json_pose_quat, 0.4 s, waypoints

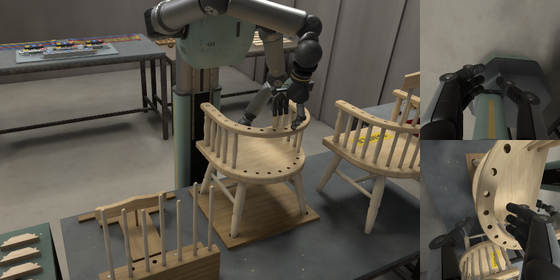R 555 25 1059, -23 1 -97, -97 0 23, 58, tips 0 -39 145, 23 37 147, 0 37 146, -23 37 147. L -140 296 425, 0 -2 -100, 100 1 0, 20, tips 0 20 145, 23 -18 146, 0 -18 146, -23 -18 146. Base. Camera 1411 -681 1566, -78 39 -48, 43 90 3
{"right": {"position": [0.555, 0.025, 1.059], "rotation": [0.077, 0.702, -0.703, -0.085], "gripper": 0.058, "thumb": [0.000, -0.039, 0.145], "index": [0.023, 0.037, 0.147], "middle": [0.000, 0.037, 0.146], "ring": [-0.023, 0.037, 0.147]}, "left": {"position": [-0.140, 0.296, 0.425], "rotation": [0.009, 0.702, 0.712, -0.007], "gripper": 0.020, "thumb": [0.000, 0.020, 0.145], "index": [0.023, -0.018, 0.146], "middle": [0.000, -0.018, 0.146], "ring": [-0.023, -0.018, 0.146]}, "base": [0.000, 0.000, 0.000]}

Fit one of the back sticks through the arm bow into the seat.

{"right": {"position": [0.554, 0.025, 1.083], "rotation": [0.082, 0.701, -0.703, -0.089], "gripper": 0.060, "index": [0.023, 0.038, 0.147], "middle": [0.000, 0.038, 0.146], "ring": [-0.023, 0.038, 0.147]}, "left": {"rotation": [0.008, 0.706, 0.708, -0.008], "index": [0.023, -0.018, 0.147], "middle": [0.000, -0.018, 0.147], "ring": [-0.023, -0.018, 0.147]}, "base": [0.000, 0.001, 0.000]}
